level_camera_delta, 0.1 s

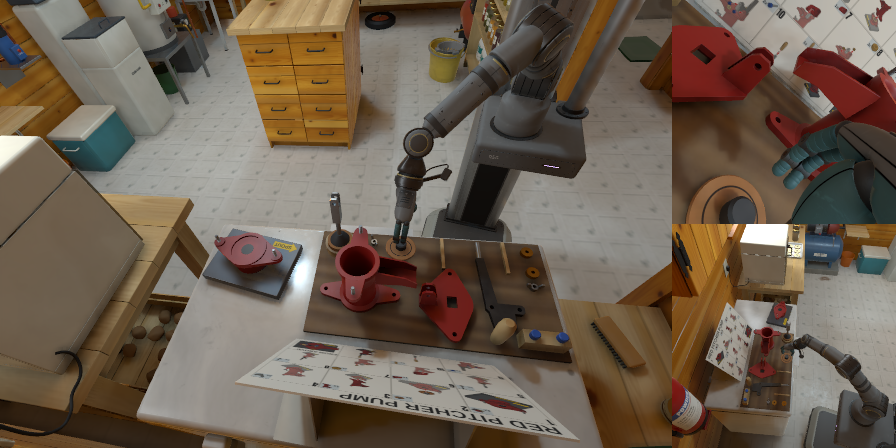R 111 642 485, 0 100 0, -39 0 -92, 44, tips 13 12 105, 20 68 105, 5 67 105. Base. Camera 722, -7 78 63, 100 9 0

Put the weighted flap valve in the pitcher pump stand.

R500509499499501500501t500500500m500500500
